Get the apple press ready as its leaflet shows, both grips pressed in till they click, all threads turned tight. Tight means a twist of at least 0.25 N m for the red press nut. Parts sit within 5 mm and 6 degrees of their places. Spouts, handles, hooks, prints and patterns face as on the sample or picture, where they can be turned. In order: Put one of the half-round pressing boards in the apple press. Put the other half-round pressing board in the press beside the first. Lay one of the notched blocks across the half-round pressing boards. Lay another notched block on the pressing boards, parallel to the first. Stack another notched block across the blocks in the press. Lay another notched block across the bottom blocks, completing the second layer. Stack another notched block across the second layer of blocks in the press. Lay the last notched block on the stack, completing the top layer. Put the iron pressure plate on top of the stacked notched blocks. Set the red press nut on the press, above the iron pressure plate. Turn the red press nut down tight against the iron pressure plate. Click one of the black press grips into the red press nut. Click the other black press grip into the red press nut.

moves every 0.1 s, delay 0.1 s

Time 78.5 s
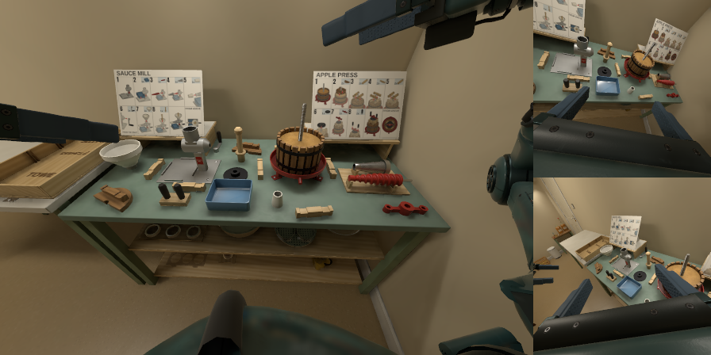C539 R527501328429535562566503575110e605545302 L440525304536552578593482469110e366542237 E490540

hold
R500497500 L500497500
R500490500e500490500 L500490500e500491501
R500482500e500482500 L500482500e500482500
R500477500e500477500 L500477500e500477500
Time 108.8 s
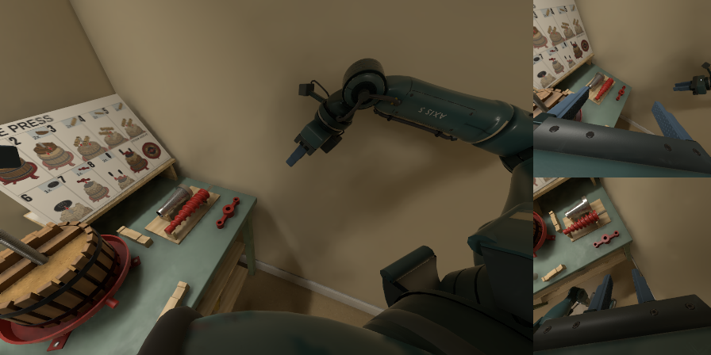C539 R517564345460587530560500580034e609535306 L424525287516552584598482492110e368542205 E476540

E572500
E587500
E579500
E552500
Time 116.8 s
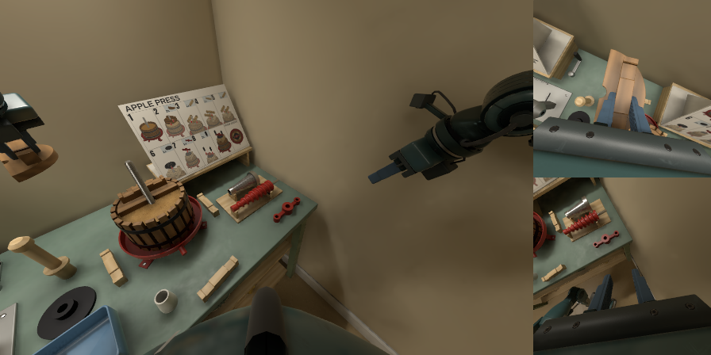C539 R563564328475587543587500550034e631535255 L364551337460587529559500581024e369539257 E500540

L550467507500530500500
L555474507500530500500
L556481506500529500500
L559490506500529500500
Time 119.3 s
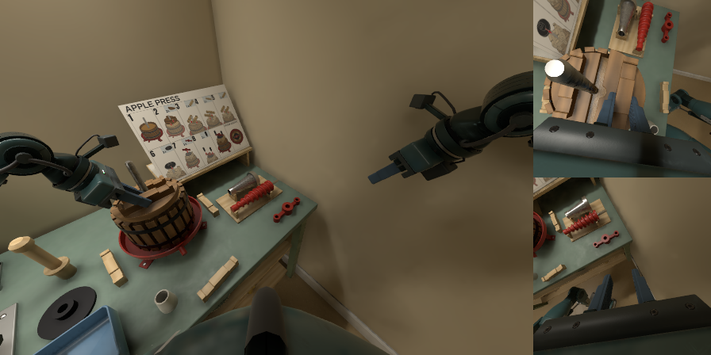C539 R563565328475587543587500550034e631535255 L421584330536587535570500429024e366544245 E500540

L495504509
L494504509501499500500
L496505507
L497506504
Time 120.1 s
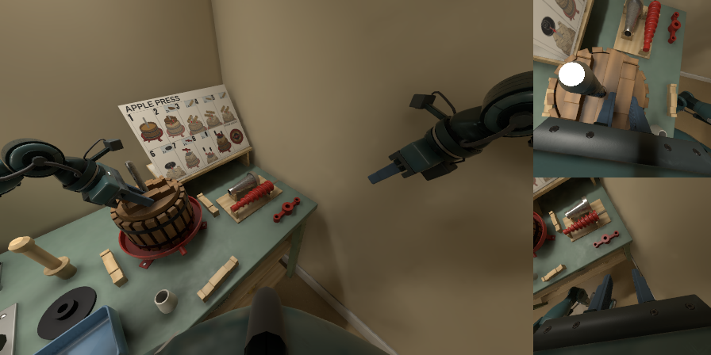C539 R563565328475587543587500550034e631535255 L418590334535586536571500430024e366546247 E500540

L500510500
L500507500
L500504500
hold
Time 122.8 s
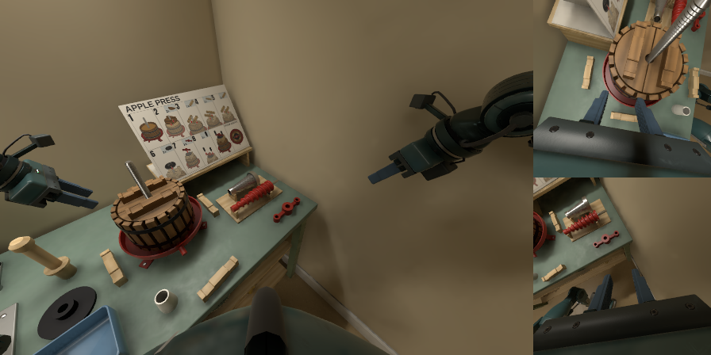C539 R563565328475587543587500550034e631535255 L385584330530588538574503433048e365538235 E500540

L468528537501497503500
L478533543501497503500
L487535544501497503500
L495539543500497504500
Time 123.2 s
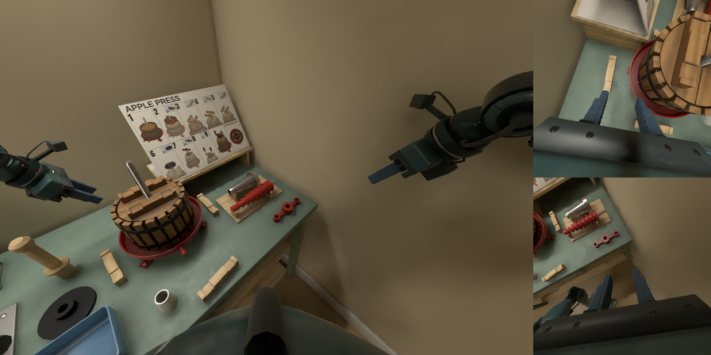C539 R563565328475587543587500550034e631535255 L370598347525588539577506436048e367547249 E500540

L500542540500497504500e518521540
L504544532501497503500
L504542524
L504537514501499502500
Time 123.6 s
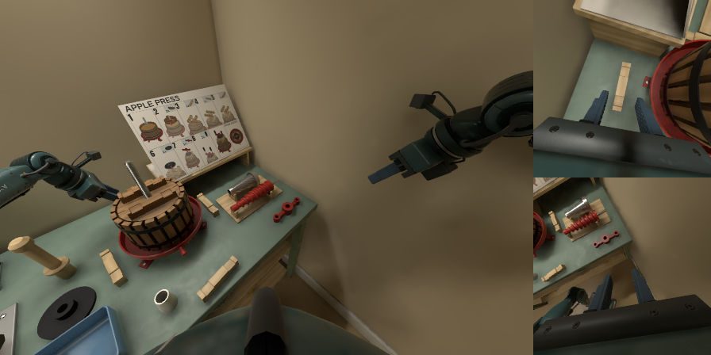C539 R563565328475587543587500550034e631535255 L370615361520589540579509439048e374557265 E500540

L503528508
L501515503500499501500
hold
hold
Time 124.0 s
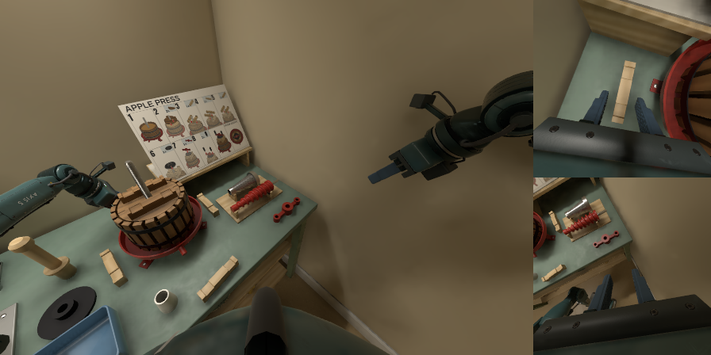C539 R563564328475587543587500550034e631535255 L370625364519590540579511440048e378562270 E500540

hold
L502508501
L503517503500501500500
L504521504
L502520503
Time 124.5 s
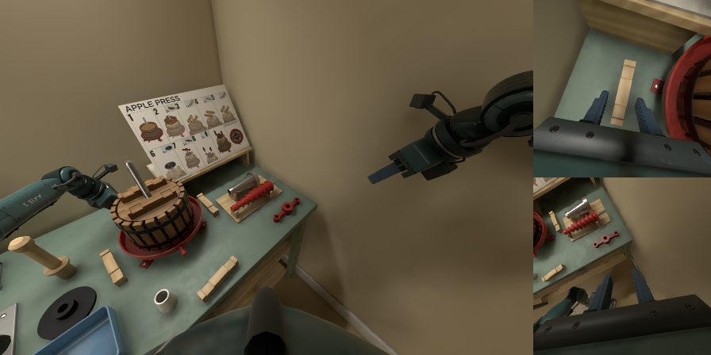C539 R563564328475587543587500550034e631535255 L371628365519590540579510440048e379564271 E500540

L502518502
L501515502
L501508501
L500503500
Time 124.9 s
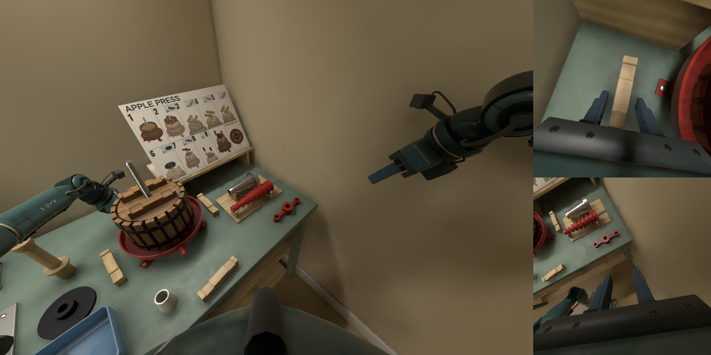C539 R563564328475587543587500550034e631535255 L372635366519590540579510439048e382567274 E500540

L500500500
L500500500500500500460
L500500500500500500460
L500500500500500500460
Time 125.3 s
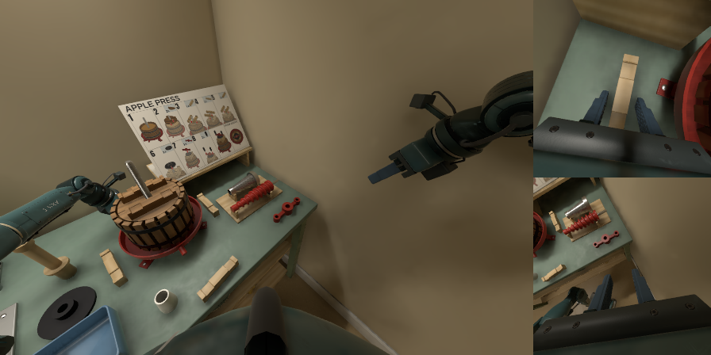C539 R563564328475587543587500550034e631535255 L372637366519590540579511439045e383567274 E500540

L500500500500500500464
hold
hold
hold
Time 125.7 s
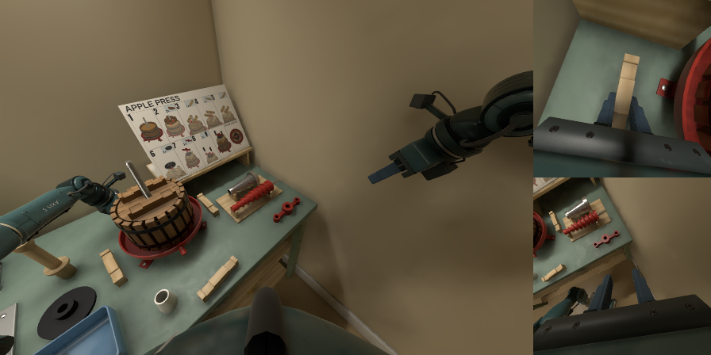C539 R563564328475587543587500550034e631535255 L372637366519590540579511439023e383567274 E500540

hold
L500492500
L500482500
L500471500500499500500
L501465499500498499500
L502457499500495499500
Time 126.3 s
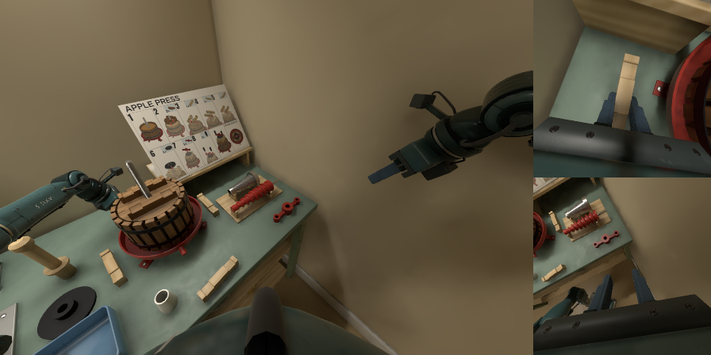C539 R563564328475587543587500550034e631535255 L372630366519590540579511440023e380565272 E500540

L502450499500493499500
L504445498499490499500
L506445496499487499500
L508445495499485499500
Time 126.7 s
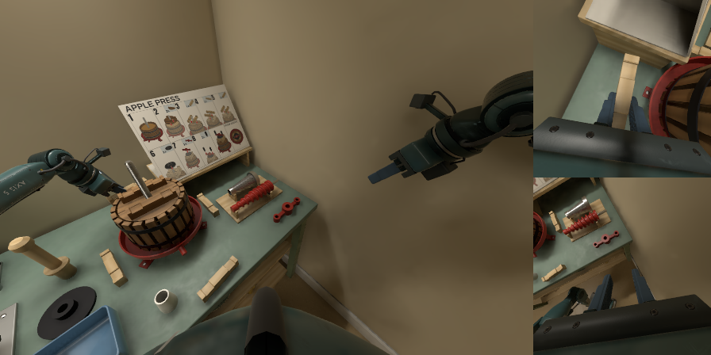C539 R563564328475587543587500550034e631535255 L373610365516589542585509448023e375557268 E500540

L510446494500485499500
L512447493500484499500
L515447492499484499500
L518449490499484499500
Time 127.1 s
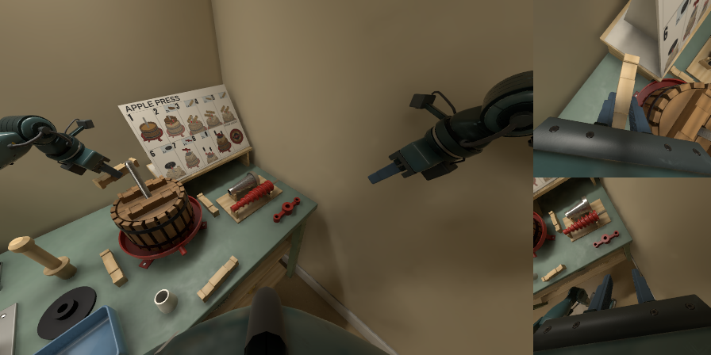C539 R563564328475587543587500550034e631535255 L377587362507589544595508469023e372549264 E500540

L521450488500484499500
L525454486500484498500
L529456484499484498500
L534461482499483499500
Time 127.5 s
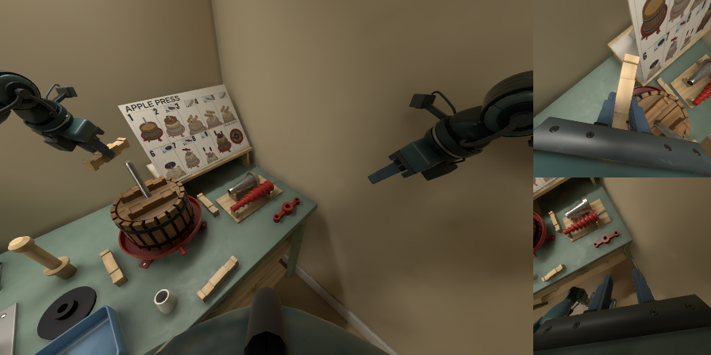C539 R563564328475587543587500550034e631535255 L386566358498590544599507491023e372544265 E500540

L538467480500483499500
L541475477500484498500
L545482475500484498500e509491515
L548493475500484498500e509490515
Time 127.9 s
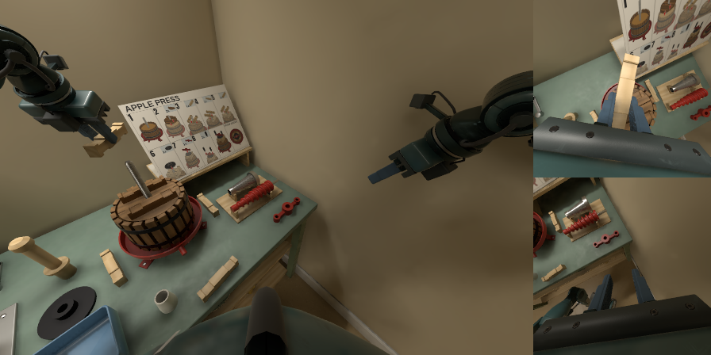C539 R563564328475587543587500550034e631535255 L399552350490590543599505513023e374541270 E500540

L548503476500484499500e510485515
L547514477499484498500e510484514
L544524479499484498500e511483514
L538535484500484498500e511486513
